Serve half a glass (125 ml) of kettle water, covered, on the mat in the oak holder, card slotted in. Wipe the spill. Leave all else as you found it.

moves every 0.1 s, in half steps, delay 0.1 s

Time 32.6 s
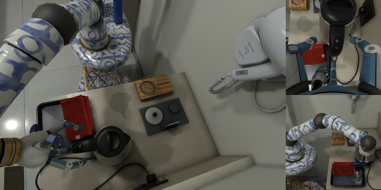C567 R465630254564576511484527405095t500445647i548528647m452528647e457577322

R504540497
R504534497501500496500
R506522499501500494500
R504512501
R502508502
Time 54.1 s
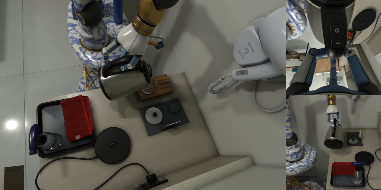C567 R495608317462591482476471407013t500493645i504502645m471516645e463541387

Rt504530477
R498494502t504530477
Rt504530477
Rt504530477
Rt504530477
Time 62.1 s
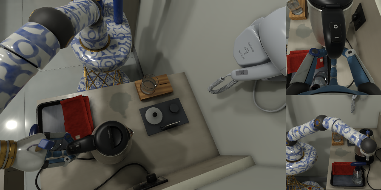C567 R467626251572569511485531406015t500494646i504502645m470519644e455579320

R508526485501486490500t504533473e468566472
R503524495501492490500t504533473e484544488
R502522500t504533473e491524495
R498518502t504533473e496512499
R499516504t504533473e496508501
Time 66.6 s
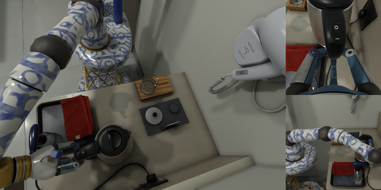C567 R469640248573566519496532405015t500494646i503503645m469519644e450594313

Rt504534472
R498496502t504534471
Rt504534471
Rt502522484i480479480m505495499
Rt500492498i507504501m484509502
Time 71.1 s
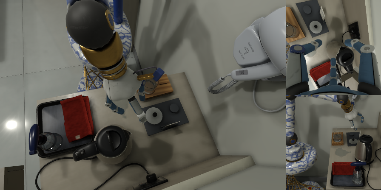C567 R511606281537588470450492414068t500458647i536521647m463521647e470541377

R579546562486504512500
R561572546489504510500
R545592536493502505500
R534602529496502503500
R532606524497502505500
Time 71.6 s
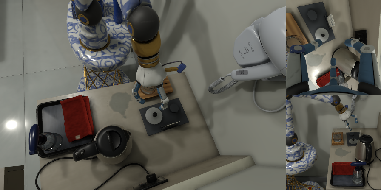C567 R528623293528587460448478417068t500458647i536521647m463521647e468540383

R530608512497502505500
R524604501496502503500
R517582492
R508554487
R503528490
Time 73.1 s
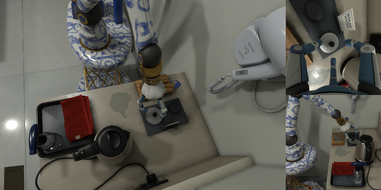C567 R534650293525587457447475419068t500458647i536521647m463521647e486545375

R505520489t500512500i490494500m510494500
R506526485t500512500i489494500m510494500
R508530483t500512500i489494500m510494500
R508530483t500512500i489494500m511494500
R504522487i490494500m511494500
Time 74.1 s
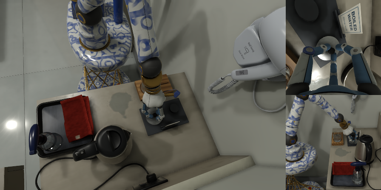C567 R537659289525587457447475419018t500483646i512507645m484510646e491549367

hold
Rm505494497
hold
hold
hold
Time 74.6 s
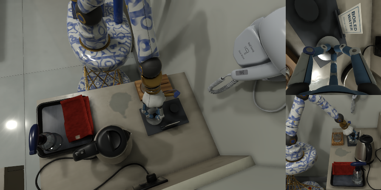C567 R537659289525587457447475419014t500483646i509505643m485510646e491550367

hold
hold
hold
hold
Ri499500500m504493497
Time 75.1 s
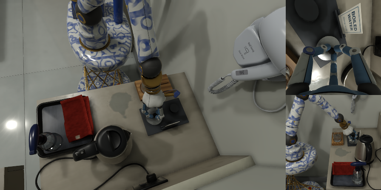C567 R537659289525587457447475419014t500483646i509505643m485510646e491550367

hold
R500498500
R500490500
R500480500
R498464502
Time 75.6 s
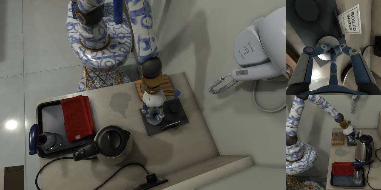C567 R537658289525587457447475419014t500483646i508505643m484510646e491549368

R495448507500498500500
R481430525500488500500
R468418545500478500500
R459416556500474500500
R460422558500474500500
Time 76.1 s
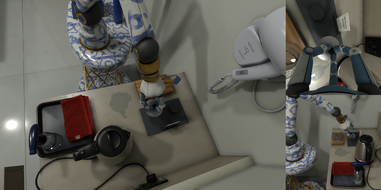C567 R532641295530587460456475414014t500483646i508505643m484510646e479543376

R468442547500478502500
R478462531502486502500
R490482514502492502500
R497494505
R500498500500500500500
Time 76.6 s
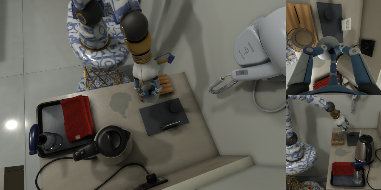C567 R526630305535587465469475408014t500483646i508505643m484510646e462540386

hold
hold
hold
hold
hold
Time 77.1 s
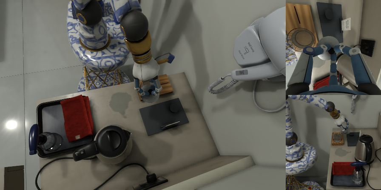C567 R527630304535587465469475408014t500483646i508505643m484510646e462540386

hold
R502502514
R504504530
R508504553
R510508569
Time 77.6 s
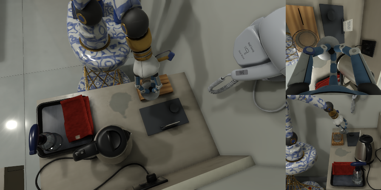C567 R528631310535587464469475408014t500483646i508505643m484510646e459539388

R510512573
R509516565
R506524540
R502528514
R500524502
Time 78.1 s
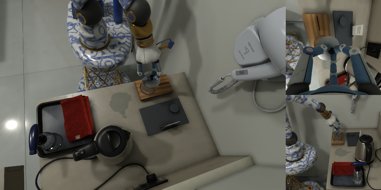C567 R530635323535587464469474409014t500483646i508505643m484510646e455539392

R500516500
R500508500
R500506500
hold
Rm504492497
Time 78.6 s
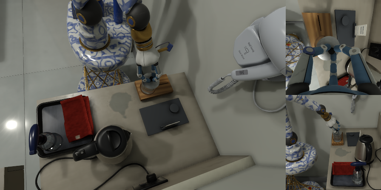C567 R530639323535587464469475408014t500483646i508505643m484510646e457539390

hold
hold
Rt500502499m502496499
Rt500501500m501500500
Rt500499500i501501500m499501500
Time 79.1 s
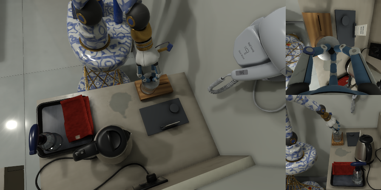C567 R530639323535587464469475408014t500483646i508505643m484510646e457539391

Rt500498500i502501500m498501500
Rt500497500i503501500m498500500
Rt500497500i503502500m497501500
Rt500493500i510506502m493503500
Rt500493500i511506502m495502500
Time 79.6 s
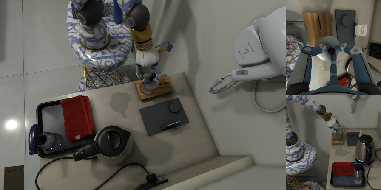C567 R530639323535587464469475408022t500479646i512507643m481512646e457539390

Ri510505502
hold
Ri503502501m499500500
hold
R500494500
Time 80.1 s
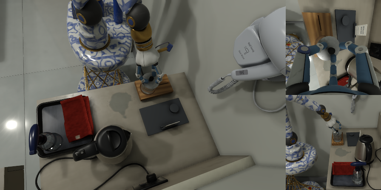C567 R530639323535587464469475408038t500473646i523513646m477513647e457539390

R498484500
R498468500
R498454500e469502508
R506456487503494504500e489500493
R521470461507484509500
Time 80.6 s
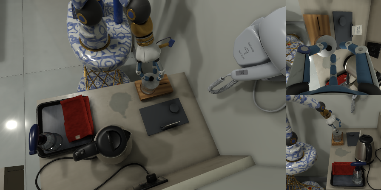C567 R529631323535587465470475408038t500473646i523514646m476513647e453540392

R537492436512476514500
R546508423513472518500
R551514416513470520500
R550516414513468518500
R550516414513468518500
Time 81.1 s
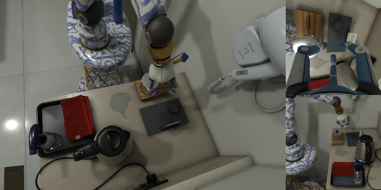C567 R539631306527595483495484401038t500473646i523514646m476513647e475541380

R550514414513468518500
R552514414512470516500
R550516414512470516500
R544522425510472515500
R533530447508480511500
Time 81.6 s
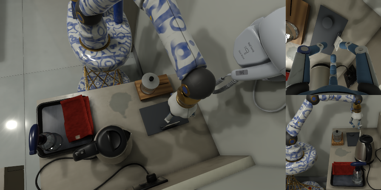C567 R552635283513599502525499403038t500473646i523514646m476513647e501560354

R520530469503490506500
R508526487500496502500
R502516498
hold
hold
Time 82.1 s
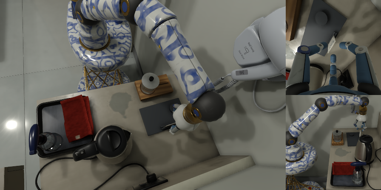C567 R555642278508599506532503405038t500473646i523514646m476513647e507574343

hold
hold
hold
hold
hold
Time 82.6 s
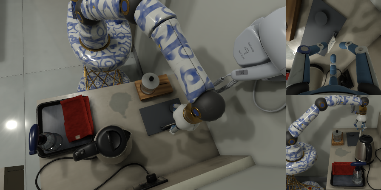C567 R555642278508599506532503405038t500473646i523514646m476513647e507573343

hold
hold
R498508498t500504500i497498500m504498500
R498518498502500500500
R498530498t500504500i496498500m504498500
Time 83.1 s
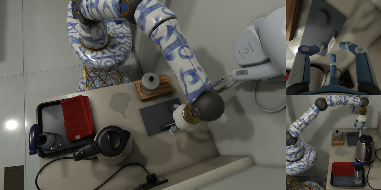C567 R555643278508599506532503405035t500475646i522513646m478513647e507573343

R498536498502500502500t500504500i496498500m504498500
R500532498t500504500i496498500m504498500
R500524498t500504500i496498500m504497500
R498512500t500504500i496498500m504497500
R500504500t500504500i496498500m504497500
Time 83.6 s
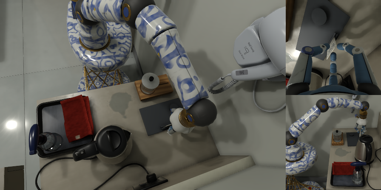C567 R555651277508599507532504405022t500481646i516510646m484509647e508576342

Rt500504500i496497500m505498500
Rt500504500i496497500m505498500
Rt500504500i496497500m505498500
Rt500504500i496498500m505497500
Rt500504500i496498500m505497500
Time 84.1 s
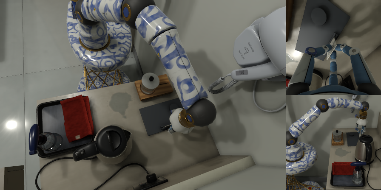C567 R555651277508599507532504405008t500487646i511506647m490506647e508576342

Rt500504500i496498500m505497500
Rt500499500i496497500m501499499
Rt500499500i495497500
Rt500505498i496497497m506496497
Rt500509496i492495494m511493494
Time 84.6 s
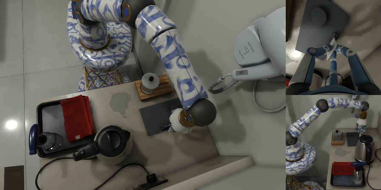C567 R555651277508599507532504405003t500488647i507504648m493504647e508576342

Rt500512494i488493491m515492491
R498498500i488493492
R500492500t500510495
R500484502m513492492
R501472504
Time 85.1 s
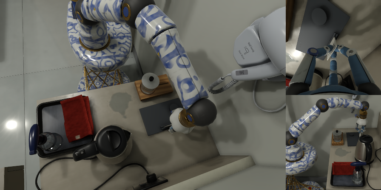C567 R555650277508599507532504405000t500491646i506504646m495504646e508576342

R498460512
R495462547
R492470586500500498500
R491478608498500498500
R490486613e470428589
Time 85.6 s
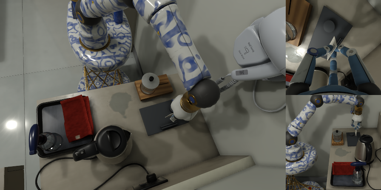C567 R554642290509599506532503405000t500491646i506504646m495503647e505566350

R490492613498500500500e467440583
R490492615498500500500e460448576
R488492615
R491496606500500500500
R493506580
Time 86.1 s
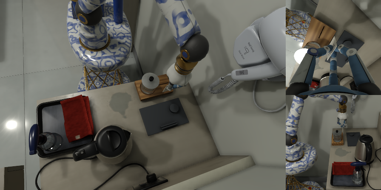C567 R552640320510599504531500405000t500491646i506503646m495503647e495550372

R495514549500500500500
R499516520
R501512506
R500506500
hold
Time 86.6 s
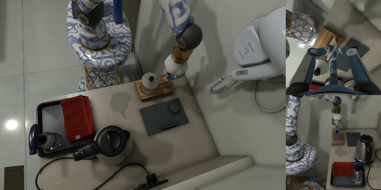C567 R551643329510599503531500405000t500491646i506503646m495503647e491547377

hold
hold
hold
hold
hold
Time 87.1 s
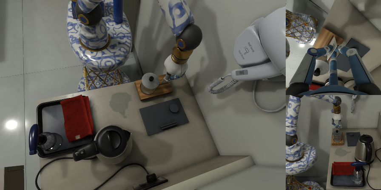C567 R551643329510599503531500405000t500491646i506503646m495503647e491547377

hold
hold
R500502502498500500500
R497504505496502501500
R495506505494502501500
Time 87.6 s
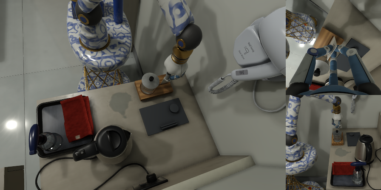C567 R551644329510600503531499405000t500491646i506503646m495503647e491547377

R495508505494500501500
R496508503496500501500
R498508502
R500508500
R500508500
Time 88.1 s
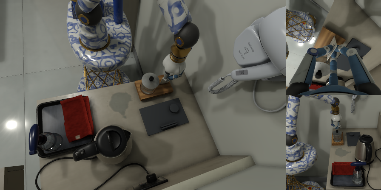C567 R550646330509600499531496405000t500491646i506503646m495503647e490546379

R500508500
R500510500
R500510500
R500500500
hold
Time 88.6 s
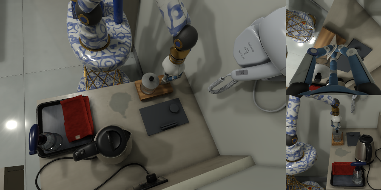C567 R550648330509600499531496405000t500491646i506503646m495503647e491547378

hold
hold
hold
hold
hold
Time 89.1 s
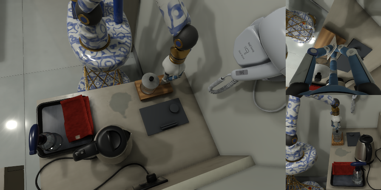C567 R550647330509600499531496405000t500491646i506504646m495503647e491547378

Rt500515492i483490487m519489486
R500502500t500517490i481489485m521487484
Ri480489485
R500504500m521487484
hold
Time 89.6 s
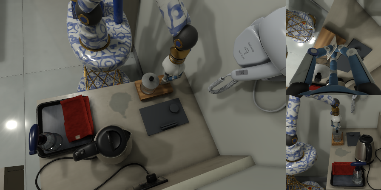C567 R550648330509600499531496405000t500491646i506503646m495503646e491547378

hold
hold
R500502500
R500500502
hold
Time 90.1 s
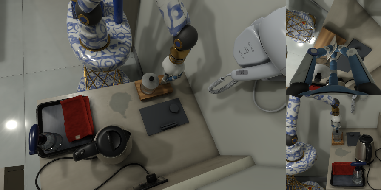C567 R550648330509600499531496405000t500491646i506504646m495503646e491547378

R502498500
R501496496
R501500496
R500502498
R500504500
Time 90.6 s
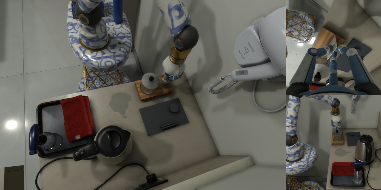C567 R551647330509600499531496405000t500491646i506504646m495503646e491547378

R500504500
hold
R500504502
R498500502
R498498500
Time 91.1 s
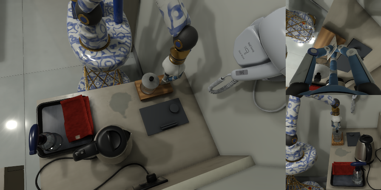C567 R550648330509600499531496405000t500492646i506504646m495503646e491547378

R498500500
R498498502
hold
hold
hold
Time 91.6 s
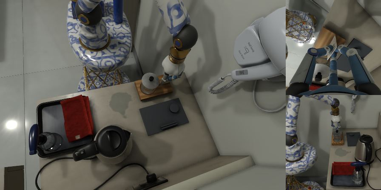C567 R550647330509600499531496405000t500491646i506504646m495504646e491547378

R498502500
R498504500
R500504500
hold
hold
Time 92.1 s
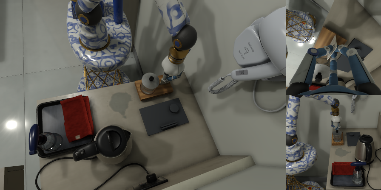C567 R550648330509600499531496405000t500492646i506504646m495504646e491547378

R500504500
hold
hold
hold
R500504502
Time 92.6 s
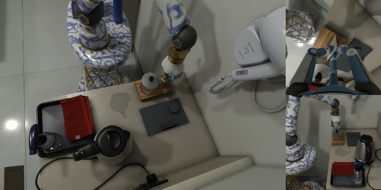C567 R550648330509600499531496405000t500492646i506504646m495504646e491547378

hold
R502502502
R504500501
R502502502
hold
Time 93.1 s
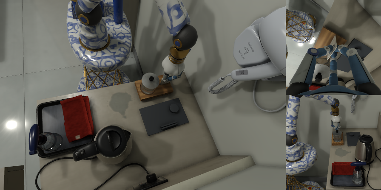C567 R550648330509600499531496405000t500492646i506504646m495504646e491547378

R498504500
R500504500
hold
R506500501
R506500503
